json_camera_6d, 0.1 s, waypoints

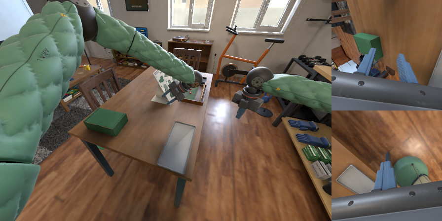R 376 28 626, 1 76 65, 65 49 -58, 0. L 3 -69 748, -68 45 58, 55 83 1, 45. Base. Head 0 40. Camera 642, -1 -76 -65
{"right": {"position": [0.376, 0.028, 0.626], "rotation": [0.762, -0.426, 0.488, 0.648, 0.495, -0.579], "gripper": 0.000}, "left": {"position": [0.003, -0.069, 0.748], "rotation": [0.479, -0.327, 0.815, 0.553, 0.833, 0.009], "gripper": 0.045}, "base": [0.000, 0.000, 0.000], "head": [-0.003, 0.700]}

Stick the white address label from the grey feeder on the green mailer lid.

{"right": {"position": [0.375, 0.027, 0.625], "rotation": [0.761, -0.426, 0.488, 0.648, 0.495, -0.579], "gripper": 0.000}, "left": {"position": [0.002, -0.069, 0.748], "rotation": [0.479, -0.327, 0.815, 0.553, 0.833, 0.009], "gripper": 0.045}, "base": [-0.003, -0.071, 0.031], "head": [-0.006, 0.700]}
